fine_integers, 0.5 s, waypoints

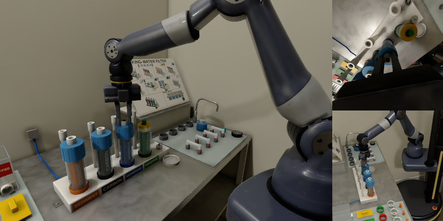R 479 327 197, 1 0 -100, -22 -97 0, 22. Base. Camera -82 498 418, 82 -49 -31, -51 -86 1
47939,32749,19736,31190,-3551,174,2185,0,0,0

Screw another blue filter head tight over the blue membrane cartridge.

47628,32703,19629,23882,-20467,66,0,-17,-6,3
